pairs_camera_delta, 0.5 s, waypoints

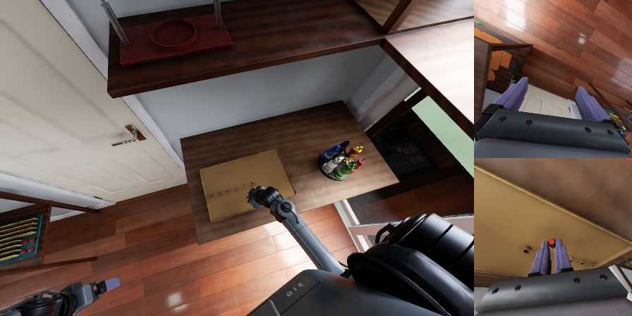R 70 201 892, -30 20 94, -58 74 -34, 14. L -447 438 559, 0 41 91, -85 47 -22, 94. Base. Head -31 66. Camera 942, 0 -41 -91

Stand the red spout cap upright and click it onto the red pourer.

R: position x=-9 y=-26 z=+9 rotation rx=-8.7 ry=+15.5 rz=+11.9 grip=-13 | L: position x=+0 y=+0 z=+0 | base forward=+0 left=+0 turn_left=+0.0 | head pan=+0.1 tilt=+0.0
